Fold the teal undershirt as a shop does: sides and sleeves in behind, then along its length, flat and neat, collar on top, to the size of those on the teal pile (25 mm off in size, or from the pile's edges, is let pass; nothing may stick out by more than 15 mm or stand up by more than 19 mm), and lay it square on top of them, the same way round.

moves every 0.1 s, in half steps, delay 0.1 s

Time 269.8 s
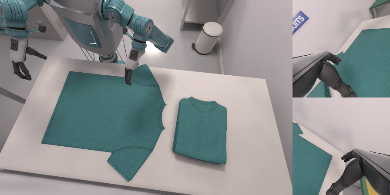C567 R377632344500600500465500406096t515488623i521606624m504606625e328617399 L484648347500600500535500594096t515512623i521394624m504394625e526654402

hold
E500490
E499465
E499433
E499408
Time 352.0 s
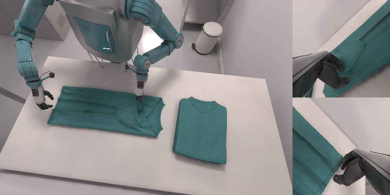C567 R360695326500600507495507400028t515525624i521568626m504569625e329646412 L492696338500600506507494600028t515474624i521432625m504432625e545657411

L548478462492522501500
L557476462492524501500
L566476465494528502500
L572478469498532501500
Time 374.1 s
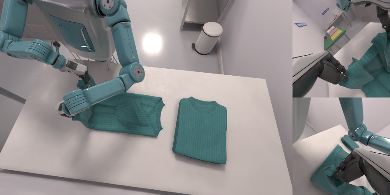C567 R424656345500600500598500481000t514533625i521547625m502547625e338626373 L419657297499600500600501494000t516466625i522450626m502452626e486638340

R537466496499502498500e523448480 L537466496
R532470495e522450484 L535468497
R528474497e519452487 L532472495
R525476498e520456489 L527476497
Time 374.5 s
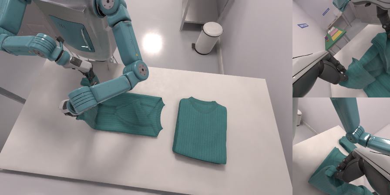C567 R432649344500600500598500481000t514533625i521547625m502547625e342615369 L426649296499600500600501494000t516466625i522450626m502452626e490635339

R523480499e516462492 L522482497
R516484499500502500500e513468494 L518484498
R510492499 L510490499
hold
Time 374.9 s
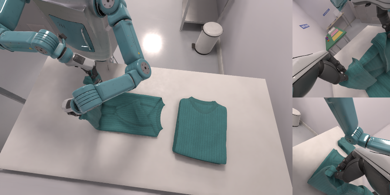C567 R436645344500600500598500480000t514533625i521547625m502547625e345609368 L431646296499600500600501494000t516466625i522450626m502452626e492633339

R500498500
hold
hold
hold
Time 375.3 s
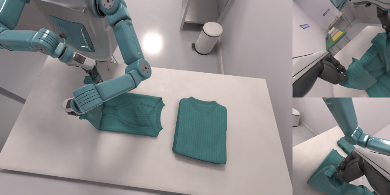C567 R436645344500600500598500480000t514533625i521547625m502547625e345609368 L431645296500600500600500494000t516466625i522450626m502452626e492633339

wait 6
R497500499 L498500501 B500501500
hold
R496500501 L496500501 B499502500
R494500502 L494500500 B499503500
R492500501 L492498501 B499503500
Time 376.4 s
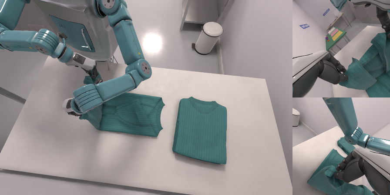C567 R436645344500600500598500480000t514533625i521547625m502547625e345609368 L431646296500600500600500494000t516466625i522450626m502452626e492633339

R492500501 L492500501 B499504501
R489500499 L488500502 B499505501
R488500502 L488500502 B499506500
R486500503 L487500500 B499506500
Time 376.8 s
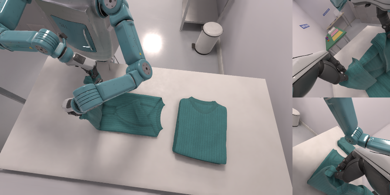C567 R436645344500600500598500480000t514533625i521547625m502547625e345609368 L431645296500600500600500494000t516466625i522450626m502452626e493633338

R484500501 L484500501 B499507501
R483500499 L482500502 B498508501
R484500501 L482500502 B498508501
R482500502 L482500502 B498509501
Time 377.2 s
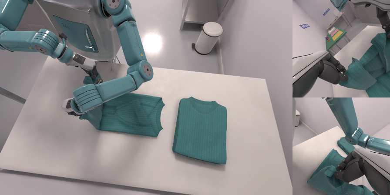C567 R436645343500600500598500480000t514533625i521547625m502547625e345610367 L431646296500600500600500494000t516466625i522450626m502452626e494633337

R477500501 L477498501 B498510501
R477500501 L477500501500502500500 B497510501
R478500503 L475500502 B497511501
R474500504 L473500503 B498511501
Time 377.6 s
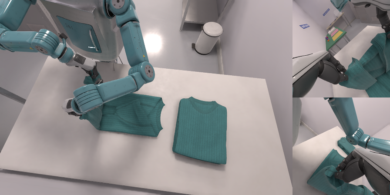C567 R436645344500600500598500480000t514533625i521547625m502547625e345610368 L431645296500600500600500493000t516466625i522450626m502452626e496633335

R473500503 L473500503 B498512501
R471500501500502500500 L471500501 B497513501
R471500501 L470498504 B497513501
R472498503 L470498504 B497513501
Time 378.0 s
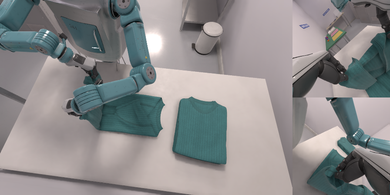C567 R436645343500600500598500480000t514533625i521547625m502547625e345611368 L431645296500600500600500494000t516466625i522450626m502452626e497633334

R469500502 L467500502 B497514501
R467500502 L467500502 B497515501
R468500504 L468500504 B496515502
R468500504 L467500502 B496515502
